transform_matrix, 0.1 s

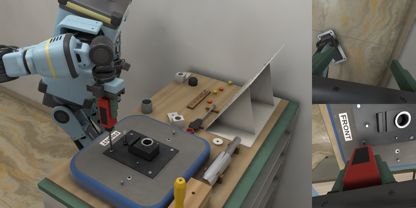R 184 -517 1075, 0 0 -100, 90 -43 0, 42. L -24 279 340, -4 9 -100, 50 87 6, 110. Base. Camera 399 -1354 1648, -6 84 -54, 100 7 0
right matrix: 0.432 0.902 -0.004 0.184 0.902 -0.432 -0.004 -0.517 -0.005 -0.002 -1.000 1.075; gripper: 0.042
left matrix: -0.866 0.498 -0.042 -0.024 0.493 0.865 0.090 0.279 0.081 0.057 -0.995 0.340; gripper: 0.110
base: 0.000 0.000 0.000

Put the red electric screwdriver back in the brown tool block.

right matrix: 0.432 0.902 -0.003 0.184 0.902 -0.432 -0.006 -0.517 -0.006 0.000 -1.000 1.086; gripper: 0.032
